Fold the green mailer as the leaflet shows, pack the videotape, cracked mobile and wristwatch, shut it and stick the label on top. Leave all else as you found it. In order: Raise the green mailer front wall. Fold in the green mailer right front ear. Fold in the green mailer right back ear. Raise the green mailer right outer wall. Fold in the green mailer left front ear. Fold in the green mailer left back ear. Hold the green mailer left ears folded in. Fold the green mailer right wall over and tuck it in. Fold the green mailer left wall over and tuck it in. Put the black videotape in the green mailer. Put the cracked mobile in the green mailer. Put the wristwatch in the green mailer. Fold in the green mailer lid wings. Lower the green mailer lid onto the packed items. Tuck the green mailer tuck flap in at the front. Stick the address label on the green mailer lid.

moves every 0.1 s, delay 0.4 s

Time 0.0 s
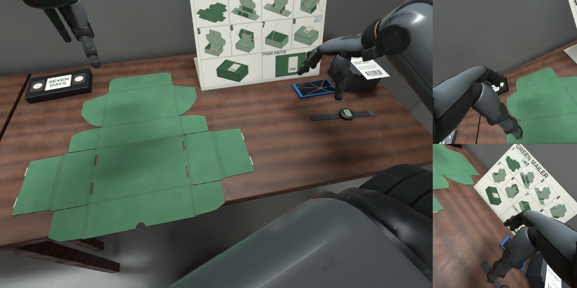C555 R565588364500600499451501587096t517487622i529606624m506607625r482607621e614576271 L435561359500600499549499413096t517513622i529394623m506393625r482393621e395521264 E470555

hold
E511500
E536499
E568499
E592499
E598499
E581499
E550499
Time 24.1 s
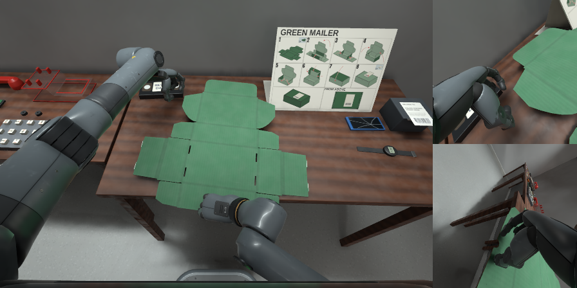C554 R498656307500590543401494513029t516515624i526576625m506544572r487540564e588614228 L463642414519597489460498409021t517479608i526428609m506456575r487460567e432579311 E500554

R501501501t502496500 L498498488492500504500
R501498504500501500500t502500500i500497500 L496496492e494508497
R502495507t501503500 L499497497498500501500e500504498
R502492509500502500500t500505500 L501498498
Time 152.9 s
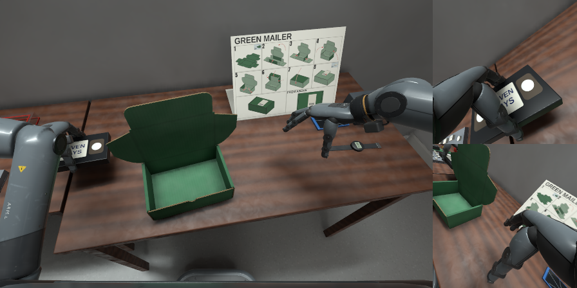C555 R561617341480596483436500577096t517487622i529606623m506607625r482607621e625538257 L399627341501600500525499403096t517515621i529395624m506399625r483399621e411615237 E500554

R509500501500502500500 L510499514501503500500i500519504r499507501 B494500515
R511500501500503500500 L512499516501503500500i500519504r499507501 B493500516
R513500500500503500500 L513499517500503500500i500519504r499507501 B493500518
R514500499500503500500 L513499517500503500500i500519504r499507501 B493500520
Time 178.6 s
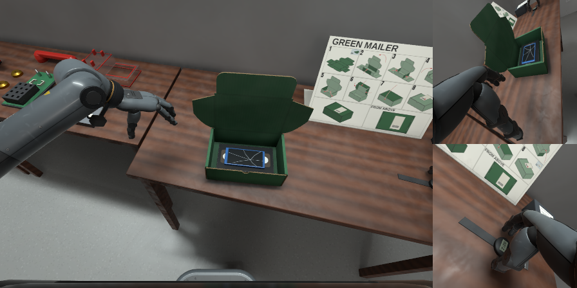C555 R675656325499600499532501595066t517506624i527588625m506588625r484588621e625543260 L455618354501600500412501452096t517515621i529391622m506391624r482391620e382579271 E500554

Ri500496500
Rt500505500i500495500m500495500r500495500
Ri500495500m500495500r500495500
Rt500505500i500495500m500495500r500495500
Rt500505500i500495500m500495500r500495500
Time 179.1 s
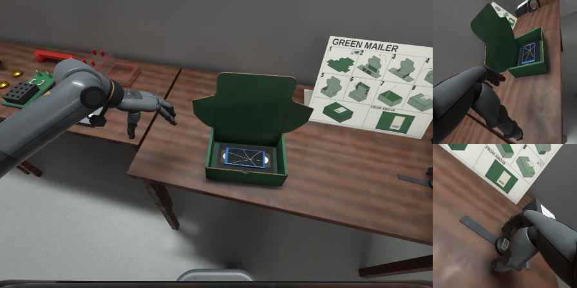C554 R675656325500600500532501595065t517505624i527586625m506587624r484586621e625543260 L455618354501600500412501452096t517515621i529391622m506391624r482391620e383579271 E500554

Rt500505500i500495500m500495500r500495500
Rt500505500i500495500m500495500r500495500
Rt500505500i500495500m500495500r500495500
Rt500505500i499495500m500495500r500495500
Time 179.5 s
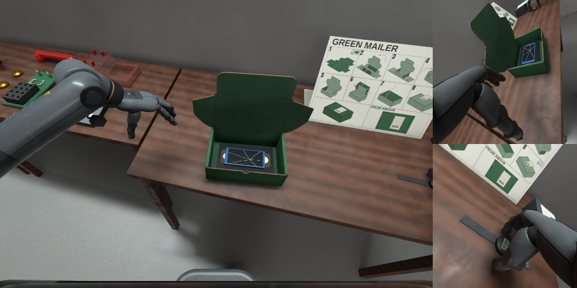C554 R675656325500600500532501595057t517508624i527582625m506581624r484580621e625543260 L455618354501600500412501452096t517515621i529391622m506391624r482391620e383579271 E500554

Rt500506500i499494500m500495500r500495500
Rt500506500i499494500m500495500r500495500
Rt500506500i499494500m500495500r500495500
Rt500501500i499493500m500501500r500495500
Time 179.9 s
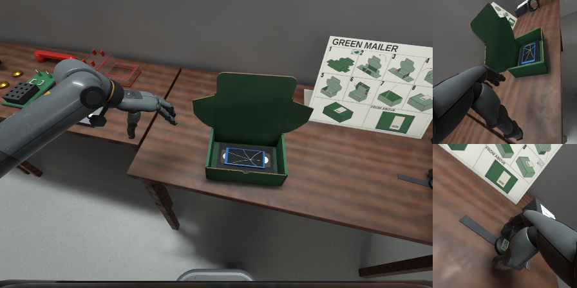C554 R675656325500600500532500595049t517511624i526577625m506574624r485574621e625543260 L455618354501600500412501452096t517515621i529391622m506391624r482391620e383579271 E500554

Ri499493500m500501500r500494500
R500502499499501500500i499492500r500494500
Ri499492499r501494500
R500503498499500500500t500506499i500495498m500498499r500500499
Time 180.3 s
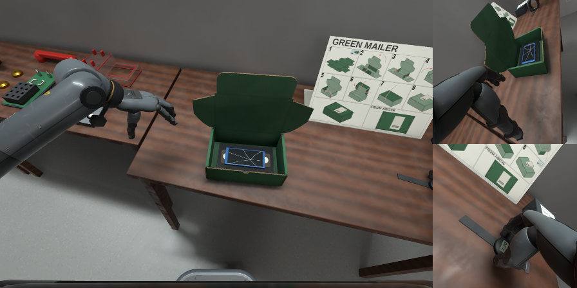C554 R675656325500600500532500595041t517514624i526572625m506570625r486567621e625543260 L455618354501600500412501452096t517515621i529391622m506391624r482391620e383579271 E500554

Rt501514499i499493498m500496499r500502500
Rt502521497i499489497m500495499
R500502499t502521497i499488497m500495499
Rt502521496i499485496m500492498r500499500
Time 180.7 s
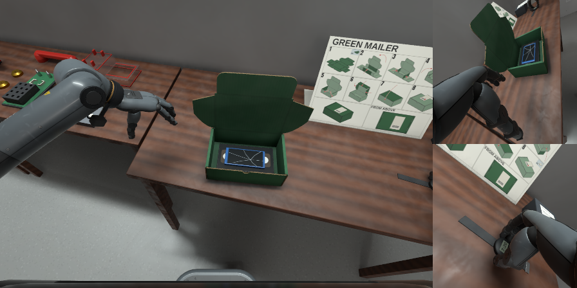C554 R675656325500600500532500595040t517513624i525568626m506571625r486561621e625543260 L455618354501600500412501452096t517515621i529391622m506391624r482391620e383579271 E500554

hold
hold
R500491499
R501479499
R501465499
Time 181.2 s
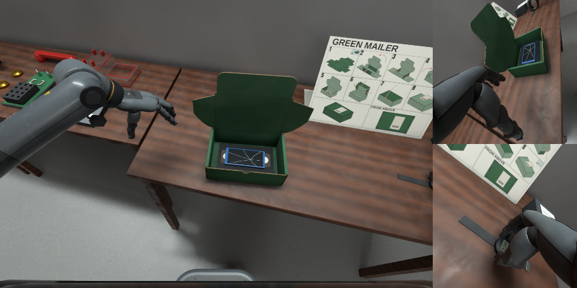C554 R675656325500600500532500595036t516517624i525567625m506570625r486561621e625543260 L455618354501600500412501452096t517515621i529391622m506391624r482391620e383579271 E500554

R499458498t502515498i499489497m500494498
R498461497t502516497
R499472497t502518497i499488497
R500485498t503520496i499487496m500493498
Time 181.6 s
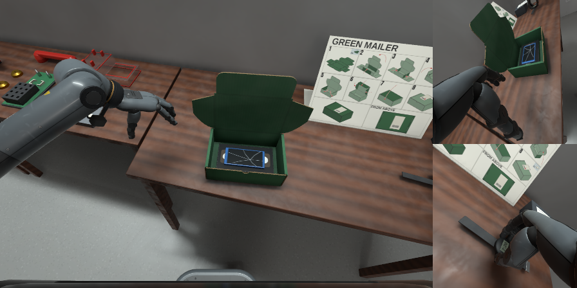C555 R675650325500600499532501595036t516516624i525567625m506570625r486561621e625540258 L454618354501600500412501452096t517515621i529391622m506391624r482391620e382579271 E500554

Rt503521496i499486496
Rt502515497i499489497m500494498
hold
R498499500t502516498
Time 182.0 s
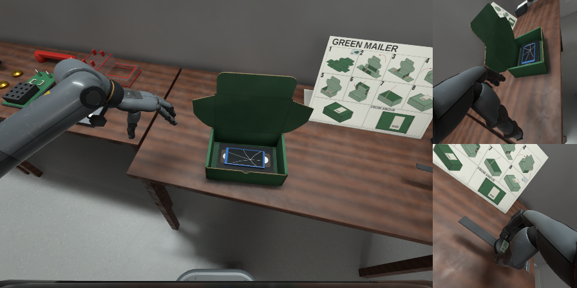C554 R675636324500600499532501595036t516516624i525567625m506570625r486561621e625532250 L455618354501600500412501452096t517515621i529391622m506391624r482391620e383579271 E500554

R486498502500498500500
R472497504500497500500
R461496505500496500500
R455495505500495500500t502517497
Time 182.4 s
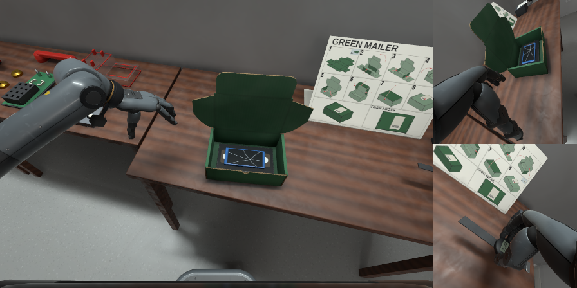C555 R675636324499600499532501595036t516516623i525567625m506570625r486561621e625531249 L455618354501600500412501452096t517515621i529391622m506391624r482391620e382579271 E500554

R452494505500495500500t503519497i499488497
R451495505500495500500t503521496i499487496m500493498
R454496505500495501500t503522496
R458496506500495501500
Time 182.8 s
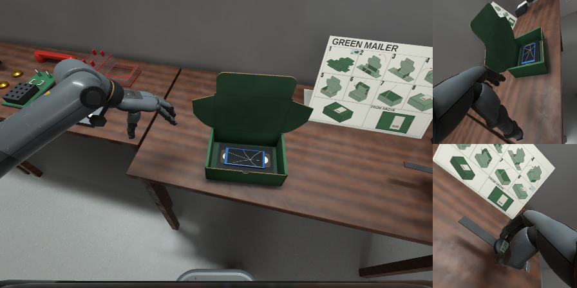C555 R662634326500600499528501596036t516516624i525567625m506570625r486561621e624530244 L455618354501600500412501452096t517515621i529391622m506391624r482391620e382579271 E500554

R460495506500496501500
R458495505500496501500
R456495505500495500500e495486508
R452495506499495500500e495489509
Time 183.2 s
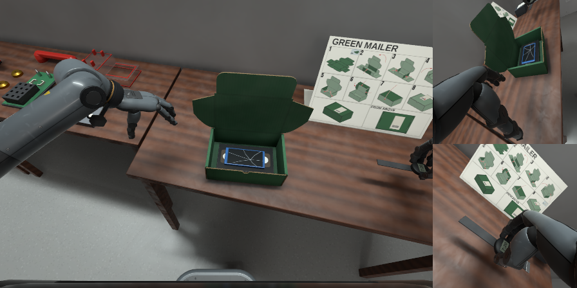C554 R642632328500600499521501598036t517516624i525567625m506569625r486561621e623527240 L455618354501600500412501452096t517515621i529391622m506391624r482391620e382579271 E500554

R448495507499495500500e497493507
R445496505499495500500
R447495506500495500500
R449495507500494500500
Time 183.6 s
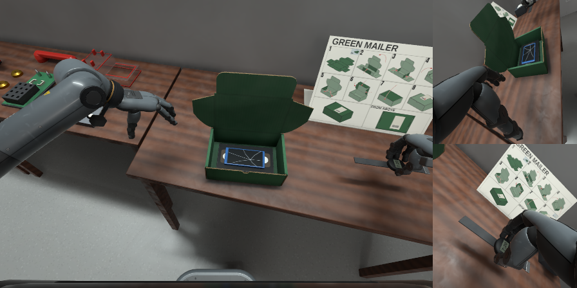C555 R624630330500600500514500599036t517516624i525567625m506569625r486561621e622522242 L455618354501600500412501452096t517515621i529391622m506391624r482391620e382579271 E500554

R449496506500494500500
R449496506500494501500t502516498i499490498m500495499
R449496507500493501500
R449498507501492500500m500494498
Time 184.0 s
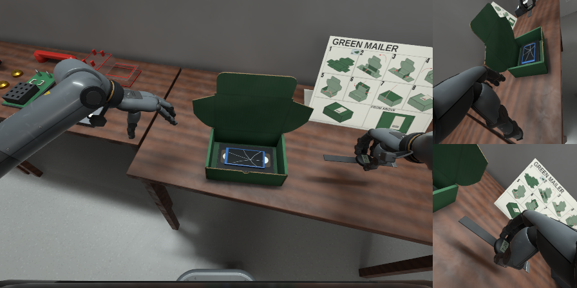C555 R601628334500600499507501600036t517516624i525567625m506569625r486561621e621521245 L455618354501600500412501452096t517515621i529391622m506391624r482391620e383579271 E500554

R449499507501492500500i499489497e508556510
R449500507500492500500e503559516
R449500507500492500500e497554522
R448500507500492500500e491548528
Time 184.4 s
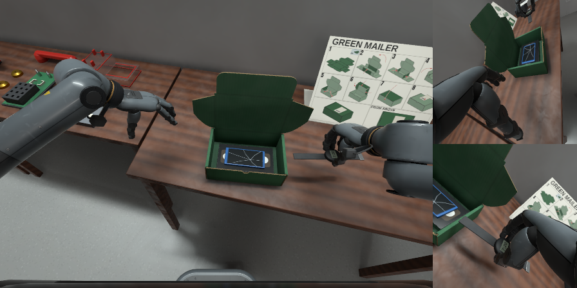C554 R579627337499600499496501600036t517516624i525567626m506570625r486561621e625532247 L455618354501600500412501452096t517515621i529391622m506391624r482391620e383579271 E500554

R448500506500492500500
R449500507500491500500
R451502508500492500500
R456507510501494500500
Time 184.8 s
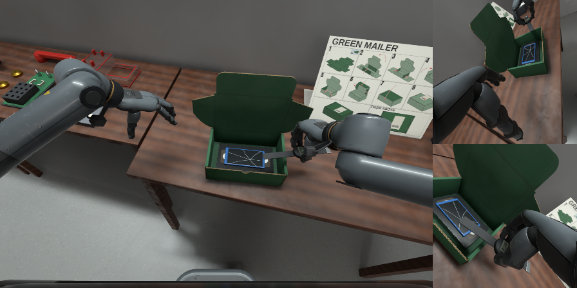C555 R556627340500600499484501599036t517516624i525567626m506569625r486561621e626556254 L454618354501600500412501452096t517515621i529391622m506391624r482391620e382579271 E500554

R464514512501495501500
R476522512t502517497
R488528511500500500500t502519497i499488497
R496528506t503521496i499487496m500493498
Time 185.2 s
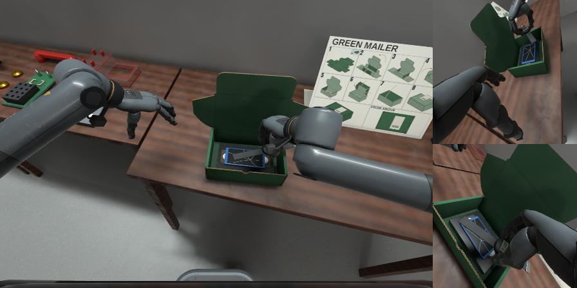C555 R535628343500600499472501596036t517516624i525567626m506569625r486561621e619574268 L455618354501600500412501452096t517515621i529391622m506391624r482391620e383579271 E500554

R500525502t503522496
R501520500t502519497i499488497m500494498
R501515500t502516497i499490497e499503499
R500508500
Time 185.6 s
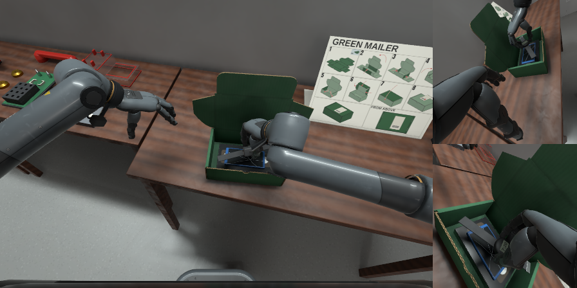C555 R526638348500600499469501595036t516516624i525567626m506569625r486561621e610584276 L455618354501600500412501452096t517515621i529391622m506391624r482391620e383579271 E500554

R501503500
Rt502516498
hold
Rt502512499i499493499m500496499
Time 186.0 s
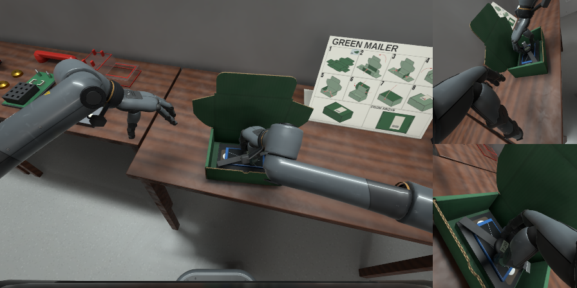C554 R526645348500600499470501595036t517516624i525567625m506569625r486561621e608588275 L455618354501600500412501452096t517515621i529391622m506391624r482391620e383579271 E500554

Rt501504500i500498500m500499500
Rt500499500i500501500m500501500r500501500
Rm500501500r500502500
Rt500499500i500502500m500502500r500503500
Rt500498500i500502500m500503500r500503500
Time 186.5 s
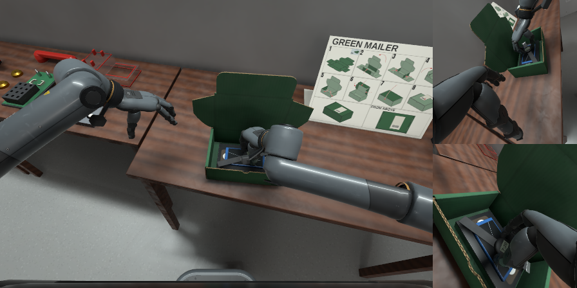C554 R526646348500600499470501595036t517515624i525567625m506569625r486561621e608588275 L455618354501600500412501452096t517515621i529391622m506391624r482391620e383579271 E500554

Rt500495499i501507499m500506499r499507500
Rt500492500i501515499m500511500r499514500
Ri501514499m500511500r498519500
Rt500498500r499515500
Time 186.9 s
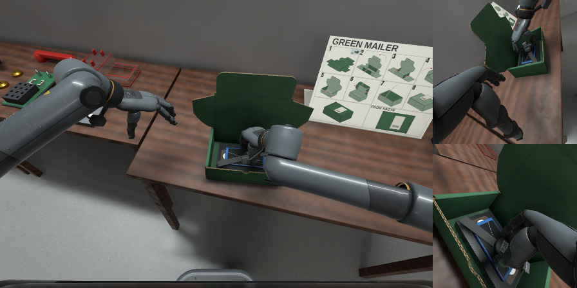C555 R526646348500600499470501595040t517513624i525569626m506571625r486562621e608588275 L455618354501600500412501452096t517515621i529391622m506391624r482391620e383579271 E500554

Rt500502500
hold
R500498500 Lt500498501i499505502m500503501r500504501
R500490500 Lt500493503i499510502m500509501r501509501
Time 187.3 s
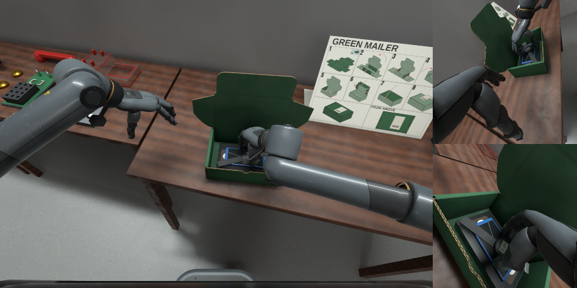C555 R526646348500600499470501595059t517506624i527582625m506582625r485577621e608588275 L455618354501600500412501452096t517515621i529391622m506391624r482391620e383579271 E500554

R500481499 L500500500499499500500t500489503i499513502m500512501r501512501
R502471495 L502499500498494497500t500490502i499510500m500512500r501512500
R506464491t500504500i500497500m500497500r500497500 L505498501497488494500t500492501i499510500m500512500r501511500
R519466484500502503500t500509500i499491500m500492500r501492500 L507498501497485493500t500490500i499512500m500512500r501511500
